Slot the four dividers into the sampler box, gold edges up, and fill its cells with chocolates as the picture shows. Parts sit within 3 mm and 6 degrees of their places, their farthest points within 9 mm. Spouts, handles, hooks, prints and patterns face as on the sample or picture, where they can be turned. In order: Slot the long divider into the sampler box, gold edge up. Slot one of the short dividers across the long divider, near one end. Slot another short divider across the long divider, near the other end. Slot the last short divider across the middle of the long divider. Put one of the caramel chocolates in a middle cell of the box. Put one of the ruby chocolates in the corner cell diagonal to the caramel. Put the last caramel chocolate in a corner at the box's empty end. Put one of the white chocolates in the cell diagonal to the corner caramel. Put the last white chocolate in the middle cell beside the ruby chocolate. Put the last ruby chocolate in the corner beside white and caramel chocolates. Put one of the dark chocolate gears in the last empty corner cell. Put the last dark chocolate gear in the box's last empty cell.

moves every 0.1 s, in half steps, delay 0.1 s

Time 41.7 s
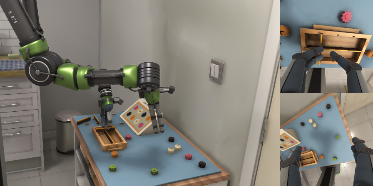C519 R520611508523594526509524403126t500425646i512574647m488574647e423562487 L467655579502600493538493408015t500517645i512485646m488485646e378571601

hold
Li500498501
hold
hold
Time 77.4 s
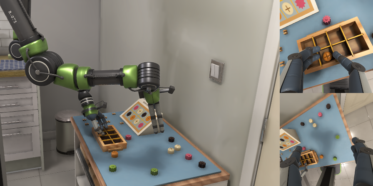C519 R520611508523594526509524403126t500425646i512574647m488574647e423562487 L463657573548587515497518402032t500526646i512476647m488476646e361570605

Rt500512500i500488500m500488500 L498474502496498510500
Rt500511500i500489500m500489500 L498466502492494520500i500505500m500504500
Ri500498500m500498500 L498468500487490530500t500495500i500505500m500504500
Rt500508501i500495501m500495501 L498474500483488538500t500496500i500505500m500504500
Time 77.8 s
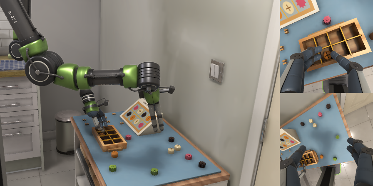C519 R520611508523594526509524403107t500437646i512562647m488562647e423562487 L462654573542590513498515401021t500519645i512481647m488480646e361570605

Rt500502500i500498500m500498500 L498480502483486542500t500496500i500505500m500504500
Rt500502499i500497499m500497499 L496488504483486542500t500495500i500505500m500504500
Rt500500499i500498499m500498499 L498496502485488540500i500505500m500504500
Rt500510501i500494501m500494501 L498502502487488536500t500497500m500504500
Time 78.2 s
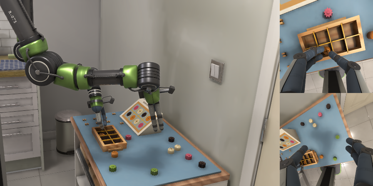C519 R520611508523594526509524403100t500441646i512559647m488559647e423562487 L462651573520598506503506400011t500513645i512487647m488484646e367571602

Rt500501500i500499500m500499500 L498506502489490530500m500505500
Rt500498500 L498506502494492524500t500499500i500502500m500501500
L498506502494494518500t500495498i500505498m500503499
Lt500499500i500500499m500502500
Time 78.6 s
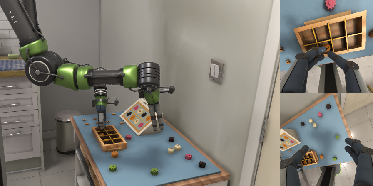C519 R520611508523594526509524403097t500443646i512557647m488557647e423562487 L461652573504600501508501400005t500511645i512490647m488488646e375571601

L498502500498498506500i500499500
Lt500502501
L498500500
hold
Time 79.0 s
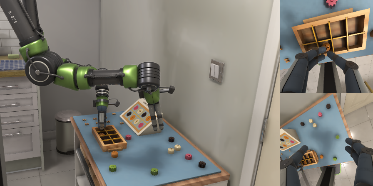C519 R520611508523594526509524403098t500442646i512557647m488557647e423562487 L461653573500600500509500400003t500511645i512490646m488490646e378571601

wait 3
R496496502
hold
hold
R496498500
hold
hold
L498510502
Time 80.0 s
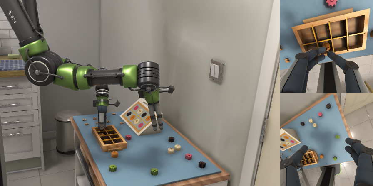C519 R520610508523594526509524403098t500442646i512557647m488557647e423563487 L461653573500600500509500400003t500511645i512490646m488490646e378571601

L498520502
L498528502
L498530500
L498528500
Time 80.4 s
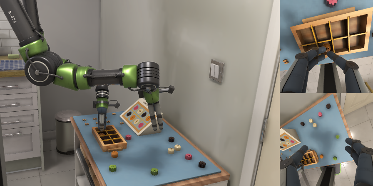C519 R520610508523594526509524403098t500442646i512557647m488557647e423563487 L461656574500600500509500400003t500511645i512490646m488490646e379571601

L498524500
hold
hold
L500502502
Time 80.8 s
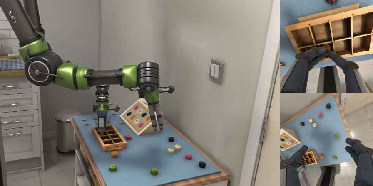C519 R520610508523594526509524403098t500442646i512557647m488557647e423563487 L461660573500600500509500400003t500511645i512490646m488490646e380571600

hold
L502500504
L502500504
hold
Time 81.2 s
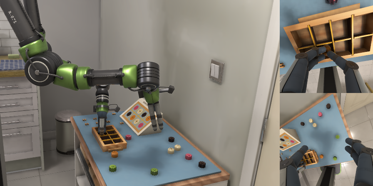C519 R520610508523594526509524403098t500442646i512557647m488557647e423563487 L462660574500600500509500400003t500511645i512490646m488490646e381571600

hold
hold
L500494500
L500490500
L500482500
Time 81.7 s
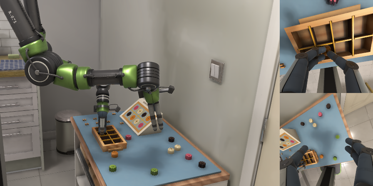C519 R520610508523594526509524403098t500442646i512557647m488557647e423563487 L462660574500600500509500400003t500511645i512490646m488490646e381571600

L496476500
L492466500
L486462500
L482462500
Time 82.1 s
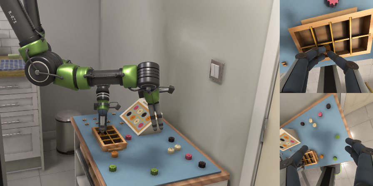C519 R520610508523594526509524403098t500442646i512557647m488557647e423563487 L462657574500600500509500400003t500511645i512490646m488490646e380571601

L480468500
L484480500
hold
L496496500
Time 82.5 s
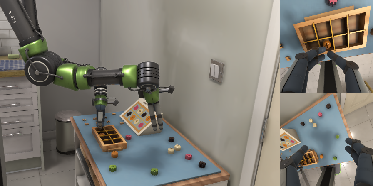C519 R520610508523594526509524403098t500442646i512557647m488557647e423563487 L459652574500600500509500400003t500511645i512490646m488490646e375571601

hold
hold
Rt500507500i500492500m500492500 L506500500504498494500t500509500i500491500m500491500
Rt500511500i500489500m500489500 L516500500508496486500t500516500i500484500m500484500
Rt500511500i500489500m500489500 L540502501512494476500
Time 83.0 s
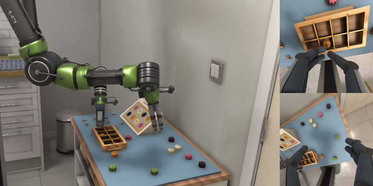C519 R520610508523594526509524403095t500443646i512556647m488556647e423563487 L459651574500600500509500400007t500513645i512489646m488488646e375571601

Rt500510500i500490500m500490500 L566506501517492468500
Ri500495500m500495500 L596512502519490464500i500496500
Rt500501500 L614516502521490462500
Rt500505499i500496499m500496499 L620518502521490460500
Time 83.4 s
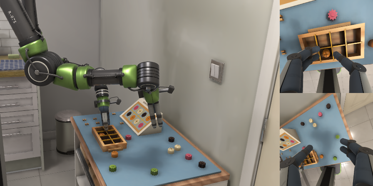C519 R520610508523594526509524403070t500456646i512543647m488543647e423563487 L469652574514599509514507401034t500526645i512475646m488475646e377571601

Rt500515498i500488499m500488499 L614518502519492462500
Rt500504500i500497500m500497500 L592518502517492464500
Rt500496500i500502500m500502500 L570516501513494470500
L544514501510494476500
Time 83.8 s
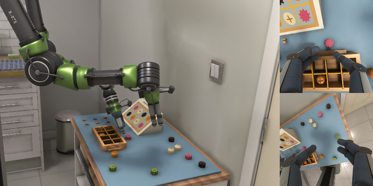C519 R520611508523594526509524403053t500465645i512536646m488536646e423563487 L488655575533592521521514403035t500527645i512474646m488474646e387570598

Ri500503500m500503500 L528508501506496480500
hold
hold
L502500502
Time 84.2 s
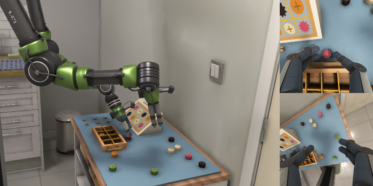C519 R520610508523594526509524403065t500458645i512540646m488540646e422563487 L494657575542587526525516405035t500527645i512474646m488474646e390569597

hold
hold
L498498500
L498506500502500500500
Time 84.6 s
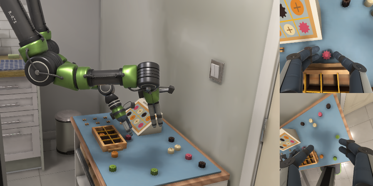C519 R520610508523594526509524403065t500458645i512540646m488540646e422563487 L495657575543586526525516405035t500527645i512474646m488474646e390569597

L498520502502498500500
L498532502
L498536502
L498530502t500495500i500505500m500505500
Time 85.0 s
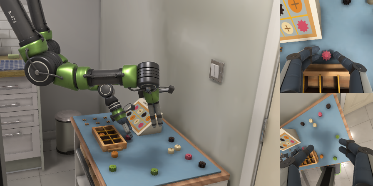C519 R520610508523594526509524403065t500458645i512540646m488540646e422563487 L495661575543586527526517405035t500527645i512474646m488474646e392569597

L498520502
Lt500495500m500505500
Lt500499500i500501500m500501500
Lt500495498i500504499m500504499
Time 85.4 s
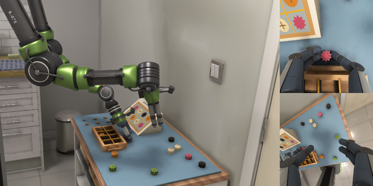C519 R520610508523594526509524403065t500458645i512540646m488540646e422563487 L495664576543586527526517405026t500522645i512479646m488478647e394569596

Lt500489496i500508497m500508497
Lt500490497i500507498
Li500505499m500509498
Rt500504500i500496500m500496500 L498496500i500503500m500511497
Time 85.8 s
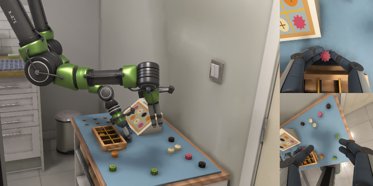C519 R520610508523594526509524403065t500458645i512540646m488540646e422563487 L495664576543586527526517405019t500518644i512485644m488478646e394569596

Rt500512500i500488500m500488500 L496478502t500493498m500512497
Rt500512500i500488500m500488500 L488456506
Rt500503500i500497500m500497500 L462442519502504500500t500494499
Rt500513497i500490498m500490498 L433438533
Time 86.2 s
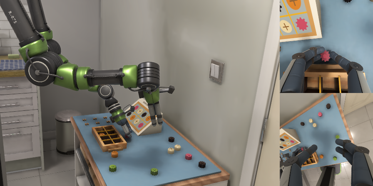C519 R520611508523594526509524403045t500468645i512530646m488530646e422563487 L494661576543586527526517405017t500517644i512488644m488479646e392569596

Rt500503500i500498500m500498500 L409452546504506502500t500495499m500509498
Rt500512497i500490498m500490498 L399466552502506502500i500499501
Rt500497501i500501501m500501501 L403484552502506500500t500497499i500498501m500507498
L415496546502504500500t500499500i500497501m500506498
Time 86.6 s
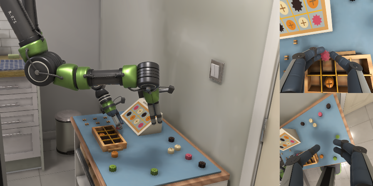C519 R520610508523594526509524403030t500477644i512524645m488524645e422563487 L480653583543586527523518404017t500517645i512487645m488479647e375571601

L435506535502504500500t500500501i500497501m500505499
Rt500498501 L451510525t500501500i500497501m500504499
Li500497501
L484504508502502500500m500503499
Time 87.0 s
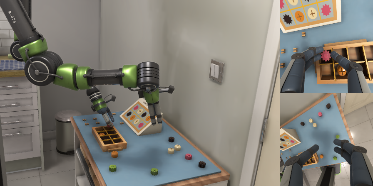C519 R520610508523594526509524403038t500472645i512527647m488527647e423562487 L470654588544586526521519404021t500520646i512484646m488480647e363570603

hold
Lt500496499i500501500m500505499
Lt500494498i500502499
Li500503499m500506498
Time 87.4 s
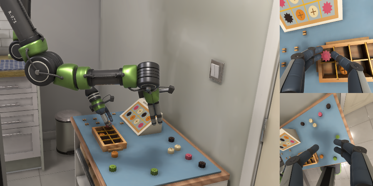C519 R520610508523594526509524403038t500472645i512527647m488527647e423562487 L469654589544586527520520404021t500520645i512483646m488480647e362570603

L500500500500496500500t500496499i500502499
L500502500500492500500
L500506500498488500500
L500508500498488500500
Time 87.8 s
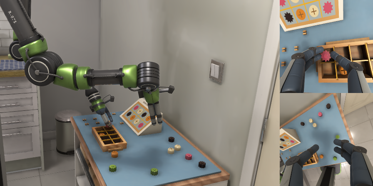C519 R520610508523594526509524403038t500472645i512527647m488527647e423563487 L469655589543586528522520404019t500519645i512485645m488480646e362570603

L498510500498488500500i500499500
L498512500t500497499
L498510502m500505499
hold
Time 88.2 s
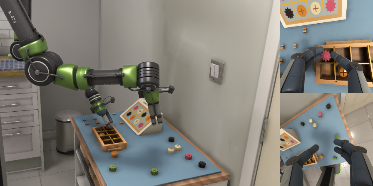C519 R520610508523594526509524403038t500472645i512527647m488527647e423563487 L469657589541586529528519406020t500519645i512484645m488480646e363570603

L498502500t500498500m500503499
Lt500501500m500501500
L498500500t500502500i500499500m500499500
Lt500503500i500497500m500497500
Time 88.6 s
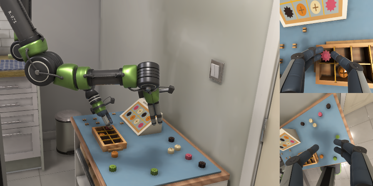C519 R520610508523594526509524403038t500472645i512527647m488527647e423563487 L469657589541586529528519406021t500520645i512484645m488479647e363570603

Lt500503500i500496500m500496500
hold
Lt500502500i500496501m500499500
Li500496501
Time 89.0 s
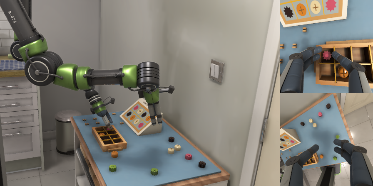C519 R520610508523594526509524403038t500472645i512527647m488527647e423563487 L469657589541586529528519406028t500523645i512480645m488476647e364570603

Lt500501500
Lt500501500
Li500498500
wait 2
R494474504496504500500t500502500i500498500m500498500 L498474502
R490446508492508500500t500506499i500496499m500496499 L498444502496500500500
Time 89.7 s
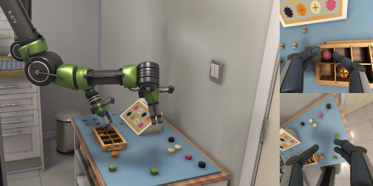C519 R520610508523594526509524403038t500472645i512527647m488527647e423563487 L469657589541586529528519406032t500525645i512476646m488476647e364570603

R480412516488514500500t500502500i500498500m500498500 L498410506492498500500
R468392523484520500500t500499500i500501500m500501500 L498386508486498498500
R451380535480526498500 L498370514484496498500
R435380545476530498500 L498360516480498498500
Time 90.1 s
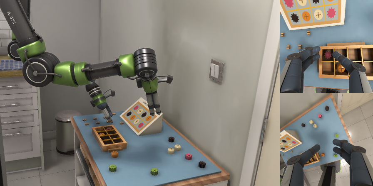C519 R518600510524595519503519402033t500475645i512525646m488525646e419564488 L469646589541587526528515405032t500525645i512476646m488476647e359570603

R419390556474532495500 L498356520480498500500
R405404566474534493500 L498354524478496500500
R394424574472536491500 L499354528478496500500
R388442578472538489500 L497356532478494500500
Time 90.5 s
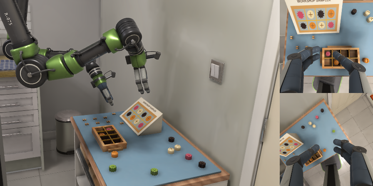C519 R506582517528596501487505401036t500473645i512526646m488526646e411567493 L469624592542589517530504405032t500525645i512476646m488476647e354569602

R392464574472538487500 L497356538478494498500
R401480568474538485500 L497358544480494498500
R419492554476532486500 L499362550482492500500
R437498541480528486500 L499364558486490500500
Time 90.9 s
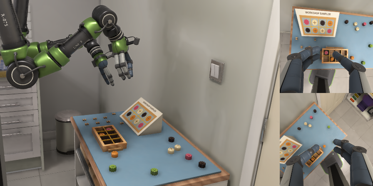C519 R490575529532593480466491406036t500473645i512526646m488526646e399570497 L469601597542590507533492406032t500525645i512476646m488476647e356569599

R459504525484522490500 L499372566490488500500
R474504515488516492500 L498378578496484500500
R486504508492510494500 L496388590502480500500
L496402600506476500500
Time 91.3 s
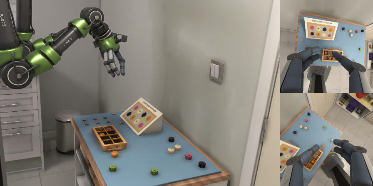C519 R482575534534588466453485413036t500473645i512526646m488526646e394570498 L469580607542591503538485409032t500525645i512476646m488476647e365571599

L494426606508474498500
L494448606506472498500
L494474592502474496500
L497492572498476494500
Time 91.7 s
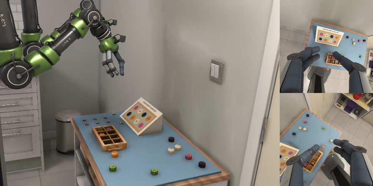C519 R481575534535586464451484414036t500473645i512526646m488526646e393570498 L469567624542590511550488414032t500525645i512476646m488476647e375571602

L497500544496484496500
hold
hold
hold
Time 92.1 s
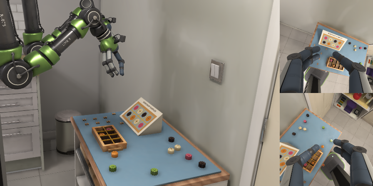C519 R481575534535586464451484414036t500473645i512526646m488526646e393570498 L468566634542589514559485420032t500525645i512476646m488476647e376571603

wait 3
R496500498
hold
hold
R498500498
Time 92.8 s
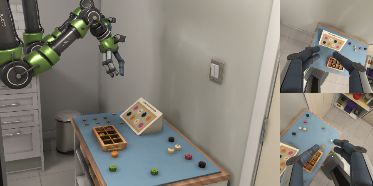C519 R481575534535586464451484414036t500473645i512526646m488526646e393570497 L468566634542589514559485421032t500525645i512476646m488476647e376571603

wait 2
R498500498 L496500498
R498506498e502506502 L496506498e498508498
R498514498e502516502 L496514498e498516498
R498524498e504526502 L498524498e500526500
R498534498e504536502 L498534498e500536500
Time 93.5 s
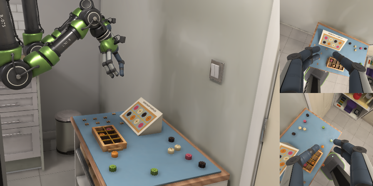C519 R481576534535586464451484414036t500473645i512526646m488526646e393571497 L468567634542589514559485421032t500525645i512476646m488476647e376572603

R498544498e502546502 L500544498e500546500
R498554498e500552500 L498552498e498552498
R496562498e498556498 L498560498e494556496
R496564500e498556498 L498564500e494556496
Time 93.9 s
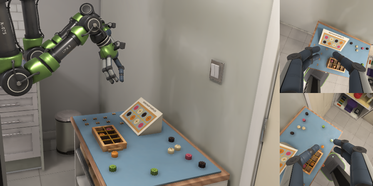C519 R481583534535586464451484414036t500473645i512526646m488526646e393578497 L468573634542589514559485421032t500525645i512476646m488476647e376578603

R496564500500500500500e498556498 L498564500e494556496
R498560500e500556500 L498558500e496556498
R498556498e502556500 L498554498e498556498
R498556498e502556500 L498554498e498556500
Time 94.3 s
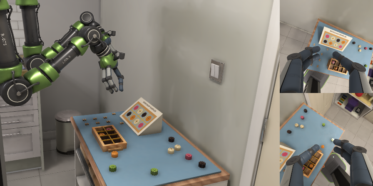C519 R481593534535586464451484414036t500473645i512526646m488526646e392587497 L468584634542589514559485421032t500525645i512476646m488476647e375587602

R498552498e502556502 L498552498e500556500
R498554498e502556500 L498554498e500556500
R498552498e502556502 L498552498e500556500
R498552498e502556502 L498552498e500556500
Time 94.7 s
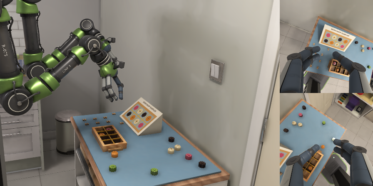C519 R481602534535586464451484414036t500473645i512526646m488526646e392595497 L468593634542589514559485421032t500525645i512476646m488476647e375596602

R498554498e502556500 L498554500e500556500
R498554500e502556502 L498554500e500556500
R498554500e502556502 L498554500e500556500
R498554500e502556502 L498552498e500556500
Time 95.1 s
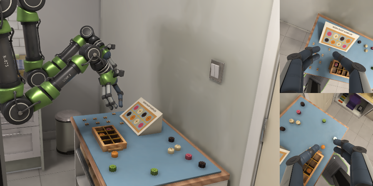C519 R481611534535586464451484414036t500473645i512526646m488526646e392604497 L468601634542589514559485421032t500525645i512476646m488476647e375605602

R498556498e500556500 L498554498e498556500
R498556498e500556500 L498554498e498556500
R498554498e502556500 L498554498e500556500
R498556498e502556500 L498554498e498556500
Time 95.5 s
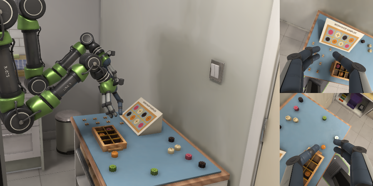C519 R481620534535586464451484414036t500473645i512526646m488526646e392613497 L468610634542589514559485421032t500525645i512476646m488476647e375614602

R498554498e502556502 L498554500e500556500
R498556498e502556500 L498554500e498556500
R498552500e502556502 L498552500e500556500
R498554500e502556502 L498552498e500556500
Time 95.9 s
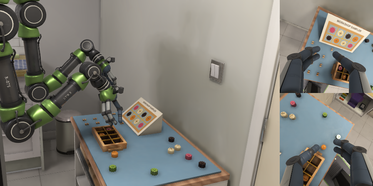C519 R481629534535586464451484414036t500473645i512526646m488526646e392622497 L468619634542589514559485421032t500525645i512476646m488476647e375623602

R498552500e502556502 L498552498e500556500
R498554498e502556500 L498554498e500556500
R498554498e502556500 L498554500e498556500
R498556498e500556500 L498554500e498556498
